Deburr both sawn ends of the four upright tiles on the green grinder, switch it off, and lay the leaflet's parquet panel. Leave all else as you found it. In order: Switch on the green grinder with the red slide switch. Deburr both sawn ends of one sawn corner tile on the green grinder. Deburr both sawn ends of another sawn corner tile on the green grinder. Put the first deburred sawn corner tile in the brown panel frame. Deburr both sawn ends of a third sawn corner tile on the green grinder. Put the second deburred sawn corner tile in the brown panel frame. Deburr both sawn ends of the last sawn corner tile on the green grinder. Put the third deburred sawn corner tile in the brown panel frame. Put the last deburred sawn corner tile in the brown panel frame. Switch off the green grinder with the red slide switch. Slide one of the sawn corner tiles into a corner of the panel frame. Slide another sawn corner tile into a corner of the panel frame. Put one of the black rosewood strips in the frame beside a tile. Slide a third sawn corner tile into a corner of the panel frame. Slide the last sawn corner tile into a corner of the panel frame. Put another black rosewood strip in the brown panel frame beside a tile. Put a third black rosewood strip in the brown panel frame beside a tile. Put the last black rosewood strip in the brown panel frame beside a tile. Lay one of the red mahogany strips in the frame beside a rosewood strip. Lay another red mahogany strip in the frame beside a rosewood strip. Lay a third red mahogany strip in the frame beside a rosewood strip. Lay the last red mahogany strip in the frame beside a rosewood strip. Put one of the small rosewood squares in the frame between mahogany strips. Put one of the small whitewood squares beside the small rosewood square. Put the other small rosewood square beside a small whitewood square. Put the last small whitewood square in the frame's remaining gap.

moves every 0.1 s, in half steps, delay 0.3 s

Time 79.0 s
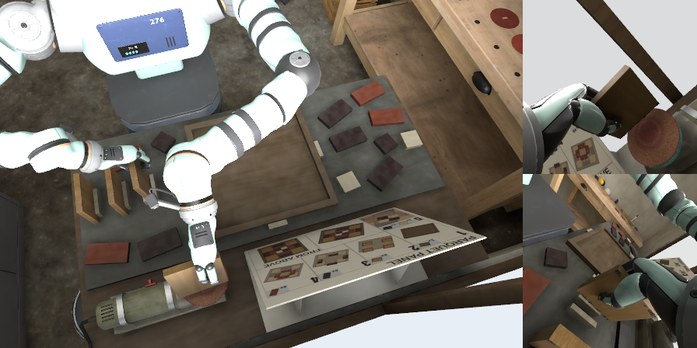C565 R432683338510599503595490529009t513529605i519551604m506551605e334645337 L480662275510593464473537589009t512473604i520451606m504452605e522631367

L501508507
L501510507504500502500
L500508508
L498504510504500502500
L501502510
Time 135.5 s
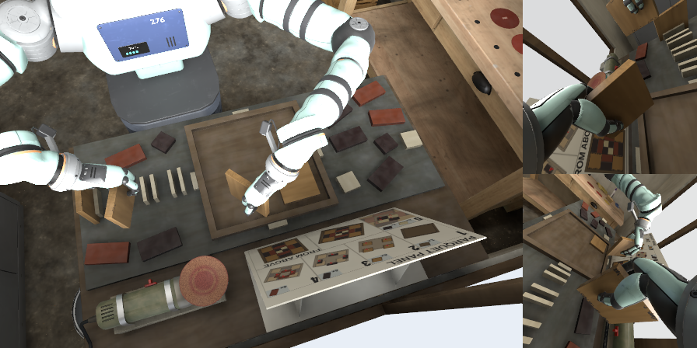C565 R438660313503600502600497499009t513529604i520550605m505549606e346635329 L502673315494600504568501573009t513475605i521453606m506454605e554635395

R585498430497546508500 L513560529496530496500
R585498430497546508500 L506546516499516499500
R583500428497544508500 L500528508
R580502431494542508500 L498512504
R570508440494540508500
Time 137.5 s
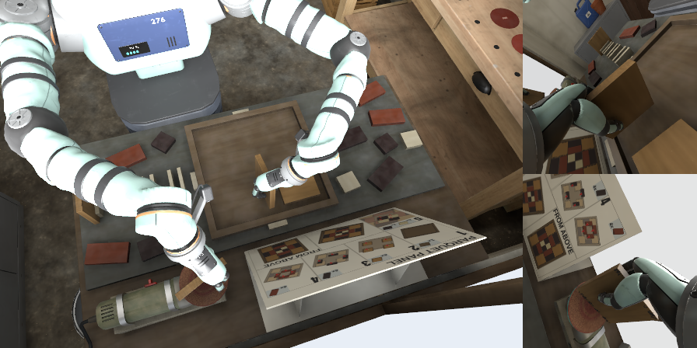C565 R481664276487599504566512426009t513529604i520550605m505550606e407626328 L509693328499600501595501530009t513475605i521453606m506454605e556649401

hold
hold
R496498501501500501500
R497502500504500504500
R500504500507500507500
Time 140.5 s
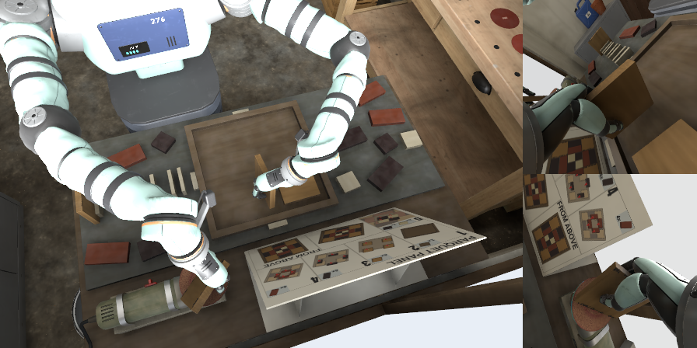C565 R481668276483598509566518427009t510528604i521549605m505551607e411628330 L509693328499600501595501530009t513475605i521453606m505454606e556649400

R485486511473500470500t501516494m500491495
R485488513473500470500
R488490513475500472500t499516494i498491497m500493496
R491494511480500478500
R494496508487500485500
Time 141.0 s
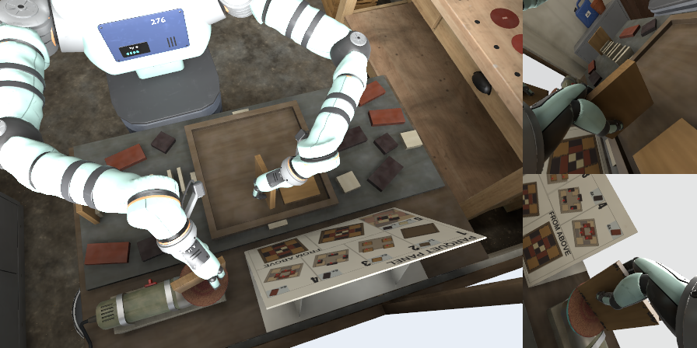C565 R480665277503599488567489426009t516528604i520551606m504548605e390630323 L509693327499600500595501530009t513475605i521453606m505454606e556649401

R497496505493500493500
hold
R497496503
Rt498516494m500493497
hold
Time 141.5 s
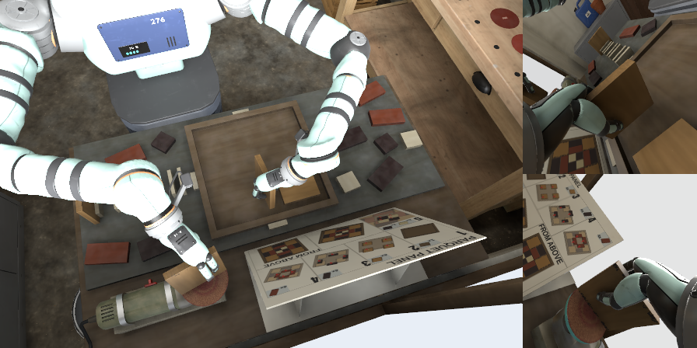C565 R479665278518595475563469429009t516528604i520551606m504548605e383633322 L509693327499600500595501530009t513475605i521453606m505454606e556649401

hold
hold
R497496500
hold
hold
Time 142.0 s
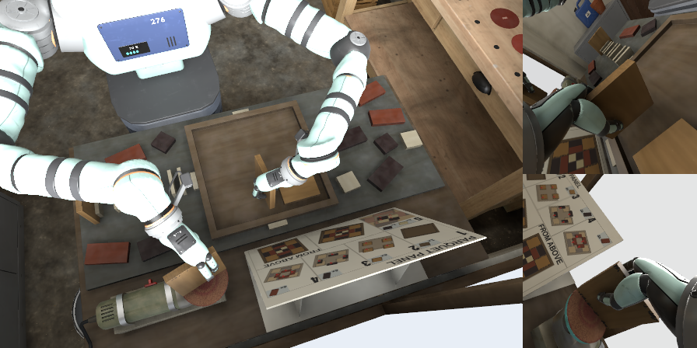C565 R479665278518595475563470429009t514528604i520551606m504549605e383633322 L509693327499600500595501530009t513475605i521453606m505454606e556649401

hold
hold
hold
Rt498516495
R499500501499498499500
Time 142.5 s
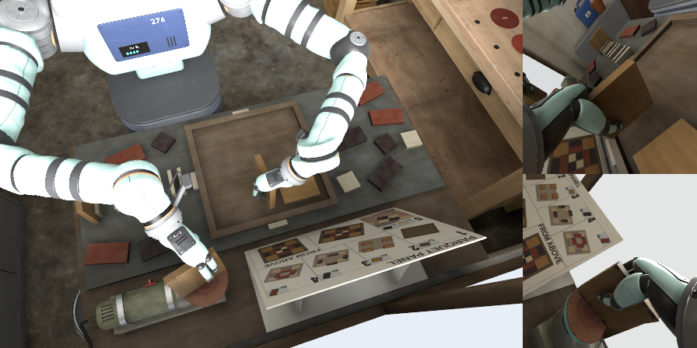C565 R479665278518595475563470429009t514528604i520551606m504549606e383633322 L509693327499600500595501530009t513475605i521453606m505454606e556649401

R496506498498498491500
R495508497498498489500
R495508497498498491500
R496506498
R499504501
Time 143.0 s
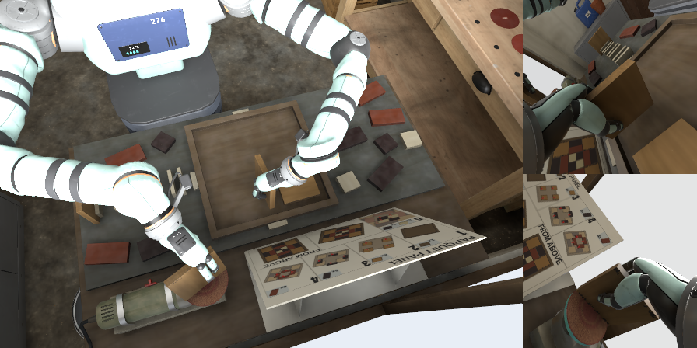C565 R479666277522594474563467430009t512528605i520550605m504549606e381636322 L509693328499600500595501530009t513475605i521453606m505454606e556649401

R500502503
Rt503517494i499495498m500489495
hold
R497498500499500499500
hold
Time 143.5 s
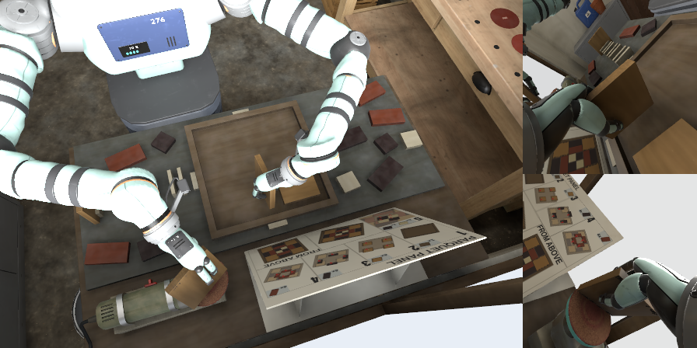C565 R479668277524593474563464431009t510528605i520548605m505551606e381637322 L509693328499600500595501530009t513475605i521453606m505454606e556649401

R499500501
R500502503
R499502501
R499502501
R499500501
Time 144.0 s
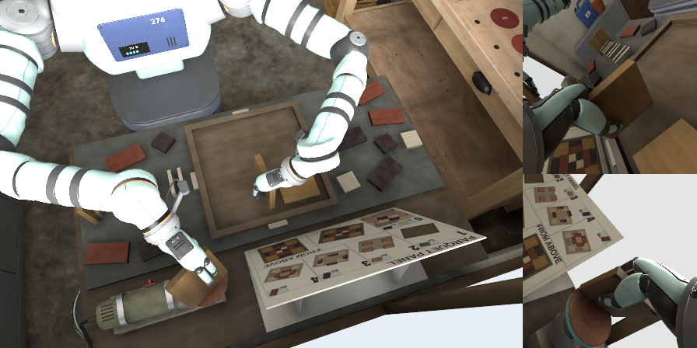C565 R479668276525593473562464431009t511528605i519549605m505550606e381638322 L509693327499600500595501530009t513475605i521453606m505454606e556649401

hold
Rt503517494i499494498m500490496
R499498501
R499498501
hold
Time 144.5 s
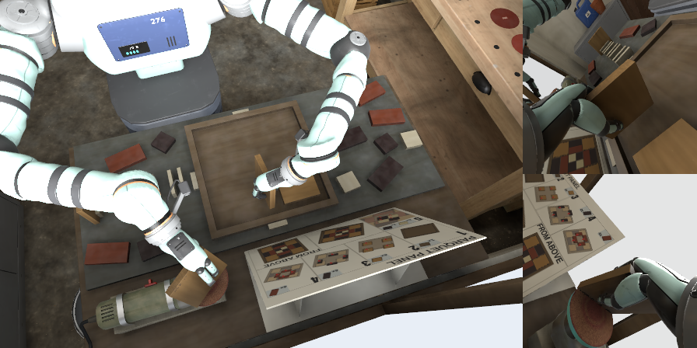C565 R479669276525593473562463431009t511528605i519548605m505551606e381639322 L509693328499600500595501530009t513475605i521453606m505454606e556649401

R497498503
R499492501
R499478501
R500472500
R500472500
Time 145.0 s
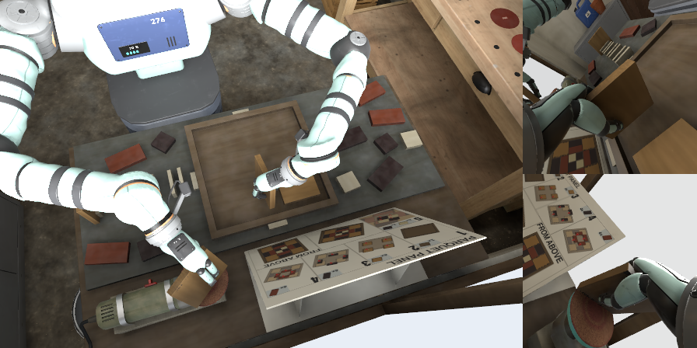C565 R479670276525593473562464431009t511528605i519548605m506551606e381638322 L509693327499600500595501530009t513475605i521453606m505454606e556649401

R499476501
R499486501
hold
hold
hold
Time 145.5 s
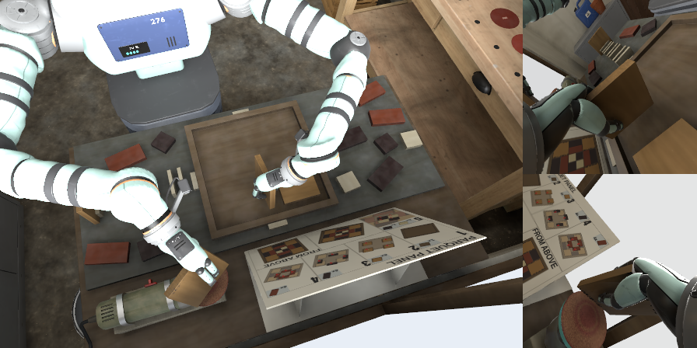C565 R480664276525593473562464431009t512528605i519548605m506550606e382636322 L509693327499600500595501530009t513475605i521453606m505454606e556649401

hold
hold
R495500507499502511500t500517494
R495506512497506524500
R495506515494508527500
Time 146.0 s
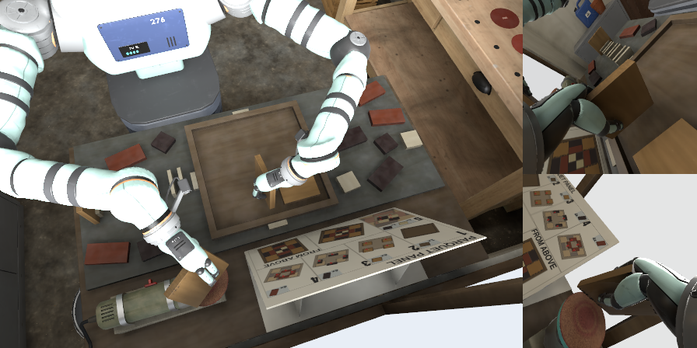C565 R480664275525593473562464431009t512528605i519548605m506550606e382636322 L509693327499600500595501530009t513475605i521453606m505454606e556649401

R494506514496508525500
R495502510498504515500
hold
hold
hold
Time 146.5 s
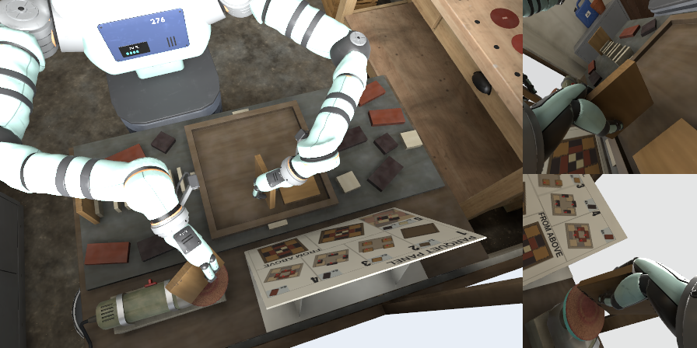C565 R479667278505595470565474428009t511528605i519548605m506550606e388632323 L509693328499600500595501530009t513475605i521453606m505454606e556649401

R499502501 Lt502482494
R499510501
R497512500
R497510500
R497506500
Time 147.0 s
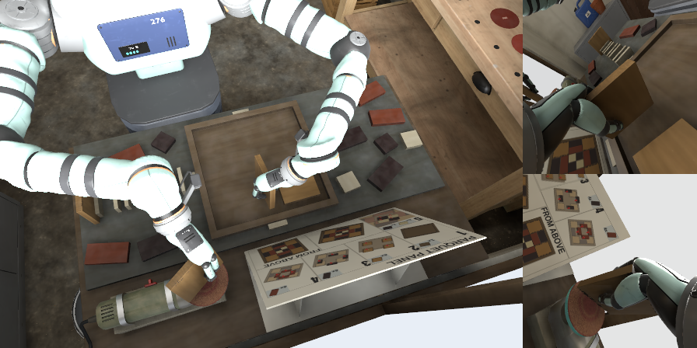C565 R479667278504595470565474428009t511528605i519548605m506550606e388632323 L509693327499600500595501530009t513475605i521453606m505454606e556649401

R499502501
R497500503
R497500503
hold
R499500501
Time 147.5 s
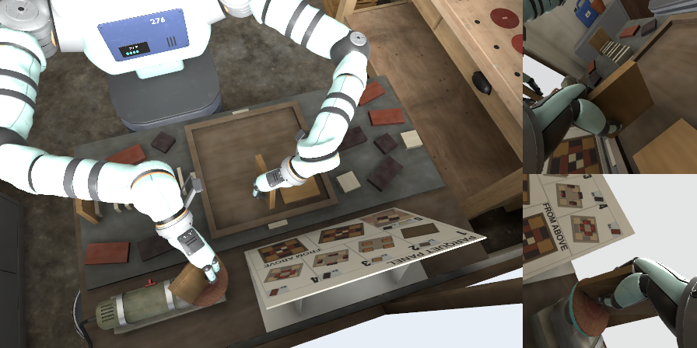C565 R479670277504595470565474428009t511528605i519548605m506550606e388634323 L509693327499600500595501530009t512475605i521453606m505454606e556649401

hold
hold
Ri500496499m498489495
hold
hold
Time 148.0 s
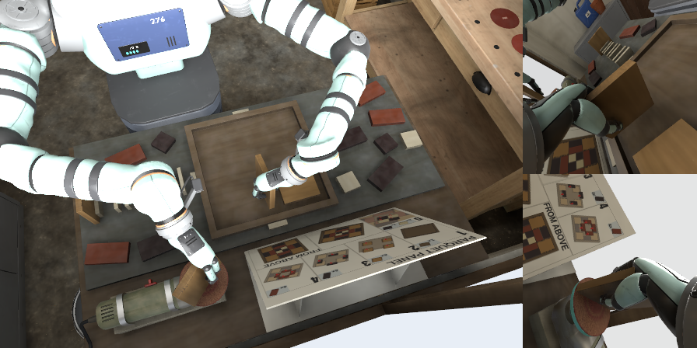C565 R479671277504595470565474428009t509528604i519547604m507551607e388634323 L509693328499600500595501530009t512475605i521453606m505454606e556649401

hold
Rt505516494
hold
hold
hold
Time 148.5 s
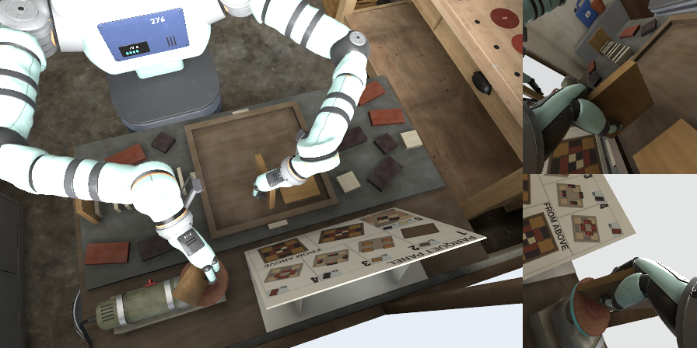C565 R479671277504595470565475428009t508528604i520547605m505551607e388634323 L509693328499600500595501530009t512475605i521453606m505454606e556649401

hold
R499498501
R497484500
R497474500
R497472500 L497496503
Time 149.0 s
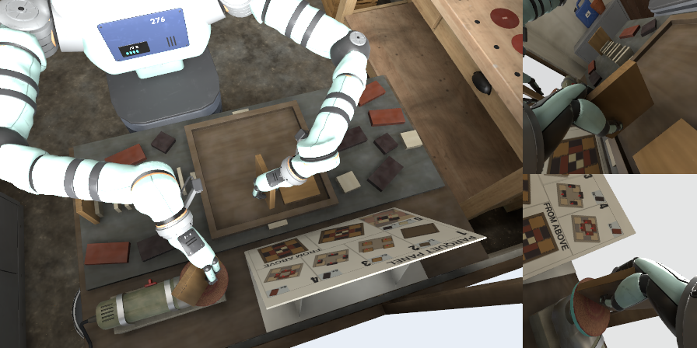C565 R479671277504595470565474428009t509528604i520547605m505551606e388634323 L509693328499600500595501530009t512475605i521453606m505454606e556649401

R497476500
R497484500 Lt504482494i497512495m500506497
hold
hold
hold
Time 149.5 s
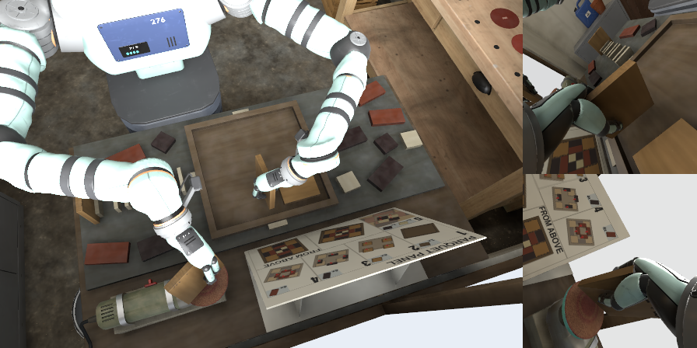C565 R479666276504595470565474428009t512527604i520548605m505550606e388632323 L509693328499600500595501530009t512475605i521453606m505454606e556649401

hold
hold
hold
hold
hold
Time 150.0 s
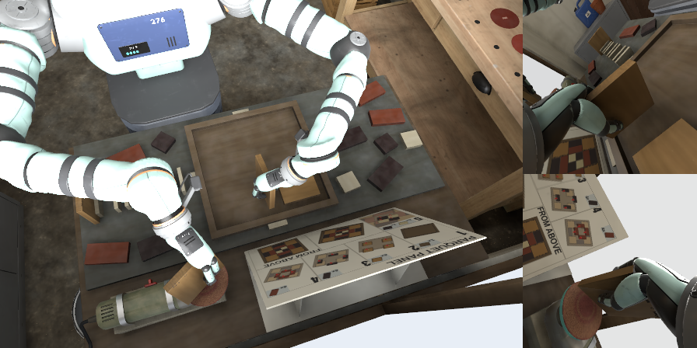C565 R479666276504595470565474428009t512527604i520548605m505550606e388632323 L509693328499600500595501530009t513475605i521453606m505454606e556649401

Rt501517494i499494497m500491496
hold
hold
hold
hold
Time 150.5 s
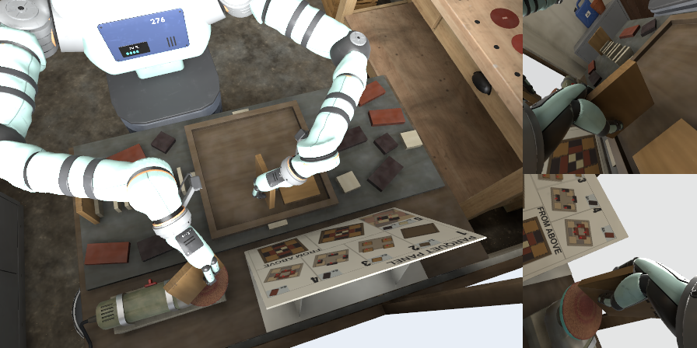C565 R479666276504595470565474428009t512527604i520548605m506550606e388632323 L509693328499600500595501530009t513475605i521453606m505454606e556649401

hold
hold
hold
hold
hold
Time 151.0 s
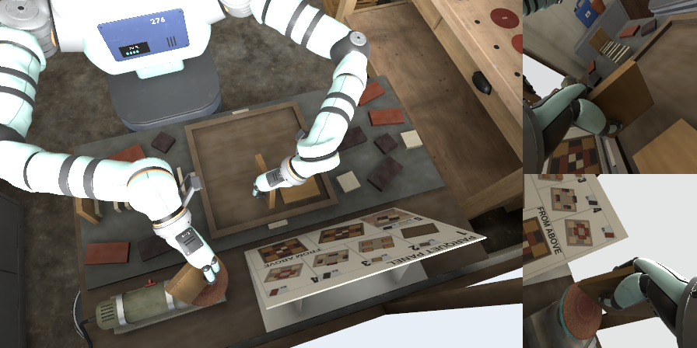C565 R479666276504595470565474428009t512527604i520548604m506550606e388632323 L509693328499600500595501530009t513475605i521453606m505454606e556649401

hold
hold
hold
hold
hold
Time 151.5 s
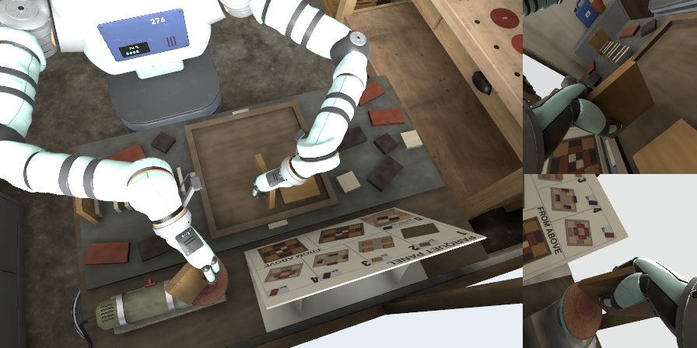C565 R479666276504595470565474428009t512527604i520548604m506550606e388632323 L509693328499600500595501530009t513475605i521453606m505454606e556649401

hold
hold
hold
Lt504482494i496513495
hold
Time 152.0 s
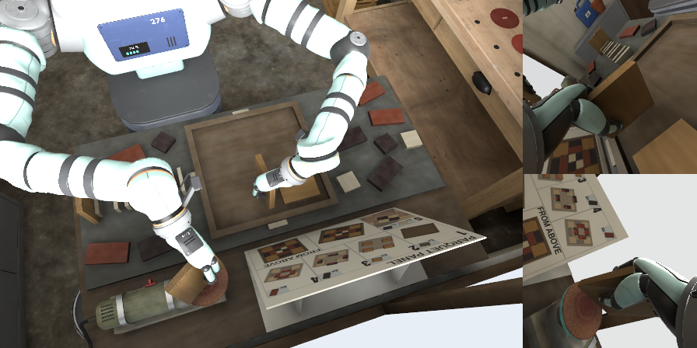C565 R479666276504595470565474428009t512527604i520548604m506550606e388632323 L509693328499600500595501530009t513475605i521453606m505454606e556649401

hold
hold
Rt500517494
hold
hold
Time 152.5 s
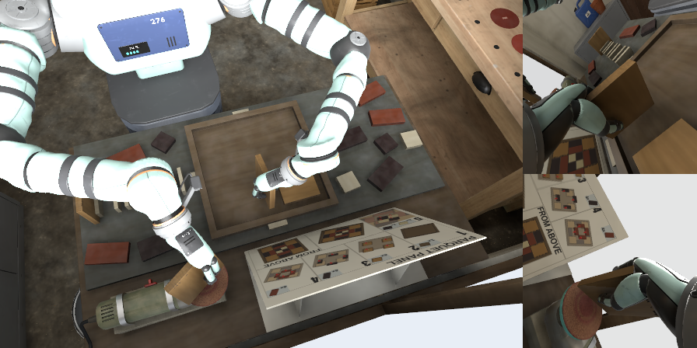C565 R479666276504595470565474428009t512527604i520548604m506550606e388632323 L509693328499600500595501530009t513475605i521453606m505454606e556649401

hold
hold
hold
hold
hold
